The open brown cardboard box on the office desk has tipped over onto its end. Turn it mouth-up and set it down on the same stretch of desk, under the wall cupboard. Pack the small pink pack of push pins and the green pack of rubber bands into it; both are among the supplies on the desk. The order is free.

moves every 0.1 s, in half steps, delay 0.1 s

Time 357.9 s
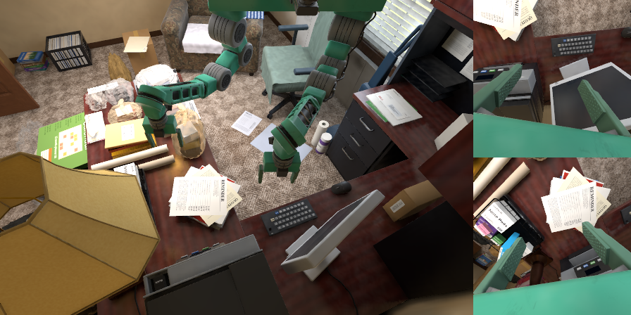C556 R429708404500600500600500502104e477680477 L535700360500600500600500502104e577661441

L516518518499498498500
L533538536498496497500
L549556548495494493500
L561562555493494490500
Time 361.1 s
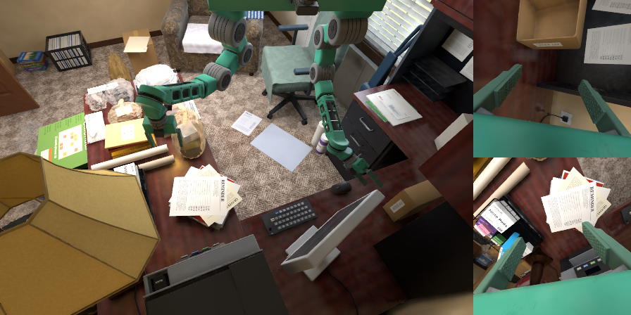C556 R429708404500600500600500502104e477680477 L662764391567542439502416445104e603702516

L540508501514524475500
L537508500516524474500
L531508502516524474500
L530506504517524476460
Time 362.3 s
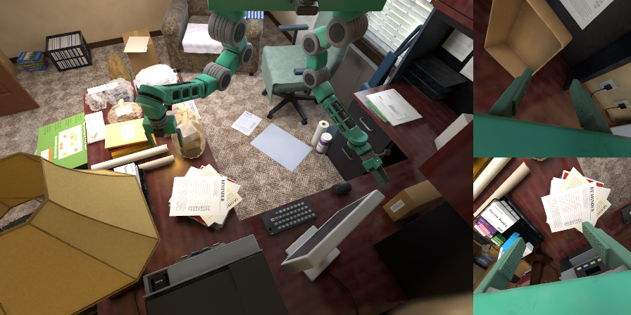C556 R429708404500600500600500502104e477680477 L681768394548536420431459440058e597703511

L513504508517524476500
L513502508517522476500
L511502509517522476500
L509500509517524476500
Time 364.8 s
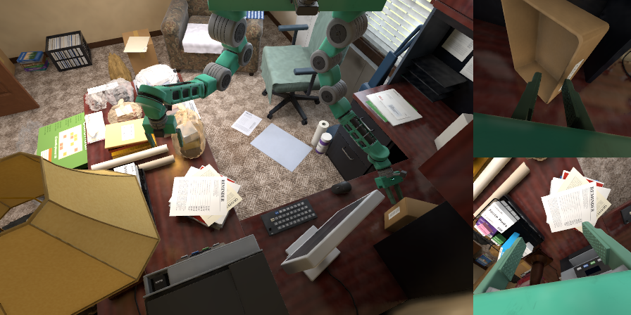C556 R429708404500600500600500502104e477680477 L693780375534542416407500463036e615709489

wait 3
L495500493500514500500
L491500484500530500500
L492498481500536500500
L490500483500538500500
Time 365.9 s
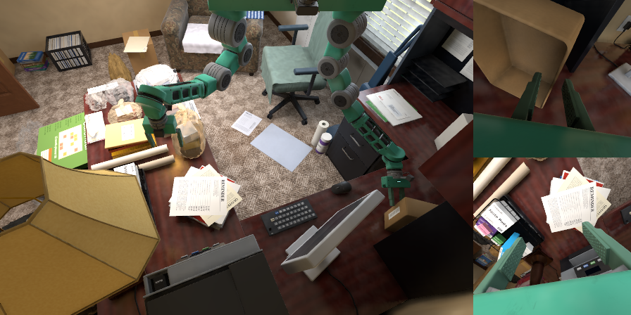C556 R429708404500600500600500502104e477680477 L689780369493542410400500507036e630707479

L489502488500538500500
L490500490500534500500
L495496493502522499500
hold
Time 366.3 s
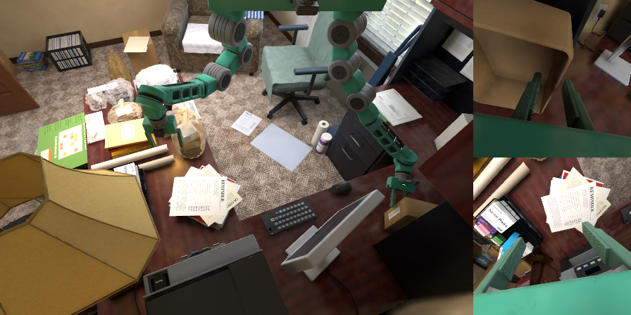C556 R430708404500600500600500502104e477680477 L688780366473542413405501530036e643700470

hold
hold
L502500499500500500464
hold
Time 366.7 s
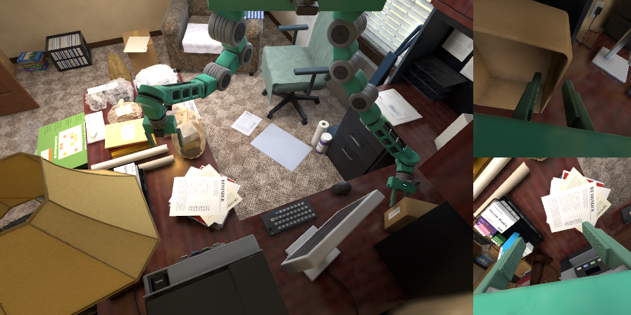C556 R429708404500600500600500502104e477680477 L687780367472543414405500531036e643700470

L500500500
hold
hold
hold
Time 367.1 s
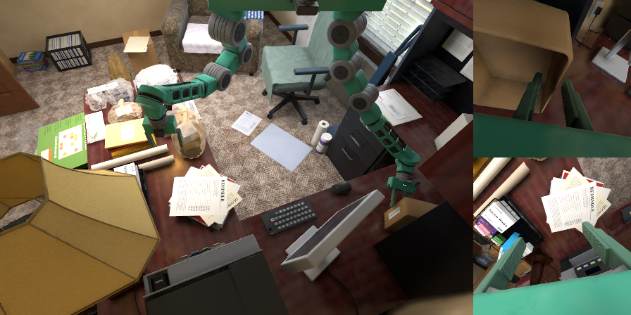C556 R429708404500600500600500502104e477680477 L687780367472543414405500531027e643700470

hold
hold
hold
hold
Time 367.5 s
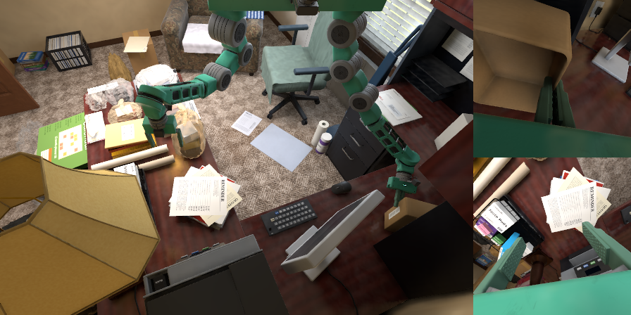C556 R429708404500600500600500502104e477680477 L687780367472543414405500531004e643700470

hold
hold
L500496500
L500476500502500499500
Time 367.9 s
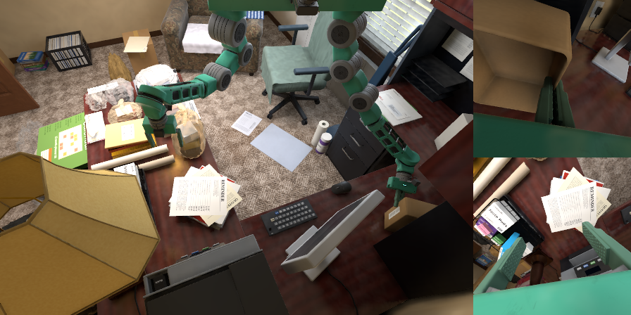C556 R429708404500600500600500502104e477680477 L687780367472543414405500531003e643700470

L501458504505504494500
L501466512514508485500
L503484518520512480500
L503492522524516478500
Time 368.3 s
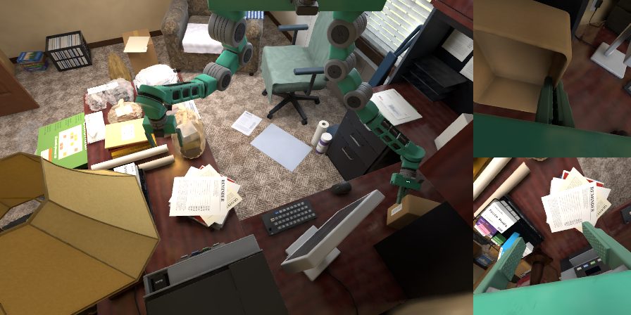C556 R429708404500600500600500502104e477680477 L688774369472554420407505536003e638701474

L505494524524516475500
L505496524526516474500
L501500526527516476500
L505500524525516477500
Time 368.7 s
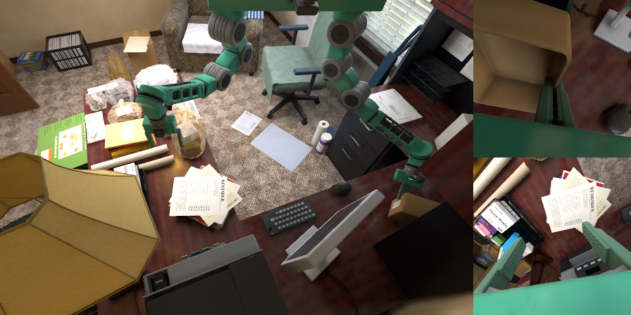C556 R429708404500600500600500502104e477680477 L688773375475573436414513549003e635700474

L507502524524514475500
L506506525524514475500
L503508525525516477500
L506510525525516477500
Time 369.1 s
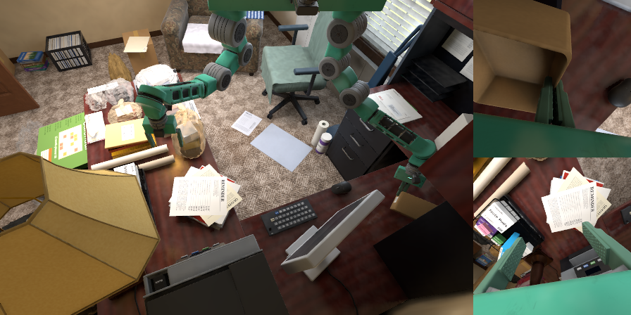C556 R429708404500600500600500502104e477680477 L689774380483587454423517561003e633699473

L507512524524516475500e489504495
L506516525526514474500e488506494
L506516523524514475500e490504493
L509516523524516475500e491502491
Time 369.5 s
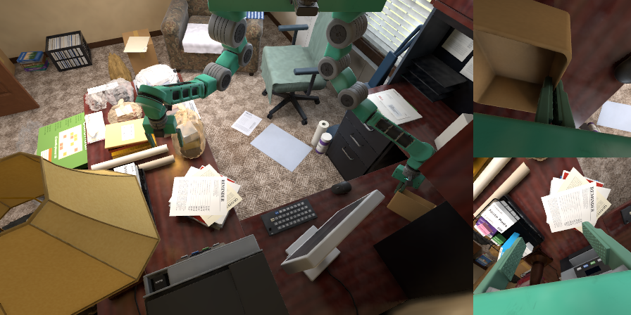C556 R429708404500600500600500502104e477680477 L691777386496596473434518573003e631699472

L509520526525516477500e491502491
L507522524525514477500e489504491
L507524524526514474500
L507526524526516474500
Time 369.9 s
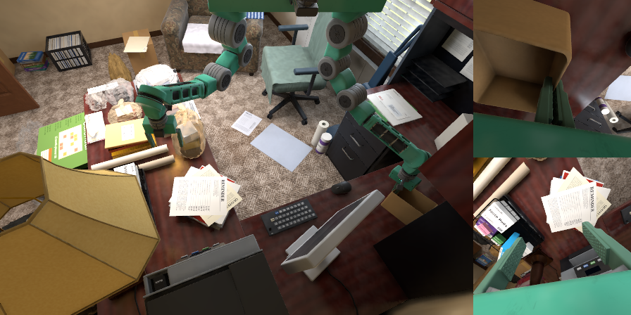C556 R429708404500600500600500502104e477680477 L693782391512599491445514583003e629700470

L507528524524516475500
L509528523524514475500
L509528523524514475500
L510526520524514478500
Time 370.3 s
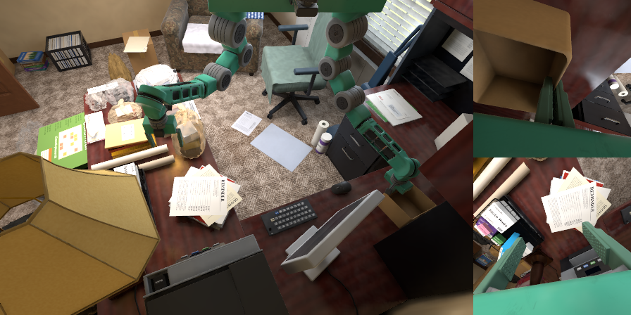C556 R429708404500600500600500502104e477680477 L695788396530595508457506590003e627701468

L508526519522512479500
L504514509512508486500
L501504504
hold
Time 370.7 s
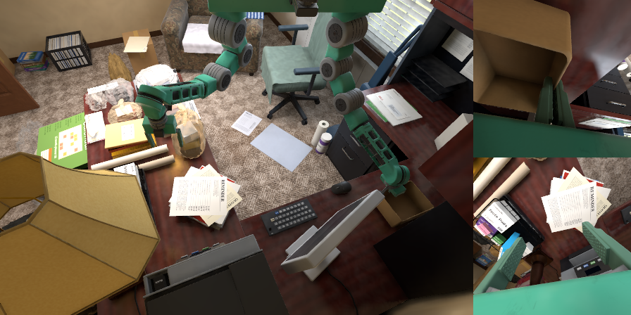C556 R429708404500600500600500502104e477680477 L696792399539591515463500593003e626702466

hold
L499508498
L500518500
L500522500
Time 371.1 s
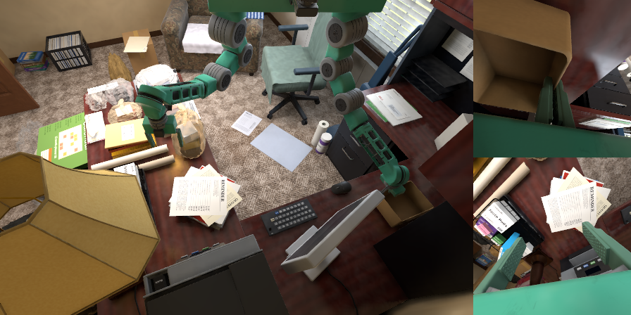C556 R429708404500600500600500502104e477680477 L696794399539591515463500593003e626702465

L500518500500500500526
L498512501
hold
L498504501
